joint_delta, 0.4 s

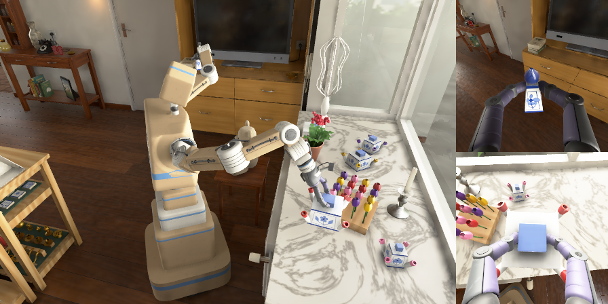R joints 143 54 -122 60 -82 -3 -143, 505 -629 322, 45 -36 -82, -62 -79 1, 40, tips 0 -28 145, 0 28 146. L joints 116 12 67 74 48 10 -12, 319 824 432, -2 90 -43, 100 3 0, 16, tips 0 17 145, 0 -15 146. Torso joints 336. Base. Camera -59 -1333 1110, 21 80 -56, 96 -28 -2

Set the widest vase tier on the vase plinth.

R500498500499499500500485t500523492i500466486 L499500501498499501501485t500479491i500532482 B511491529
